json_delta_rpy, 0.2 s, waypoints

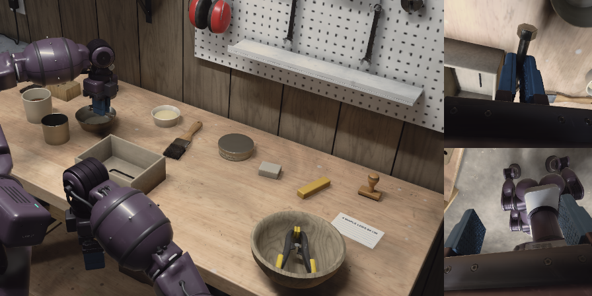R 452 82 139, 0 0 -100, 0 -100 0, 94. L 498 672 126, -6 -7 -100, 70 70 -10, 9. Camera 486 -806 973, 21 80 -56, 97 -23 4

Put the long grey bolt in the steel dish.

{"right": {"position": {"x": -0.2, "y": -0.1, "z": -0.1}}, "left": {"position": {"x": -6.8, "y": 54.0, "z": -3.4}, "rotation": {"roll": 1.4, "pitch": -1.6, "yaw": 0.0}, "grip": 0.00}}
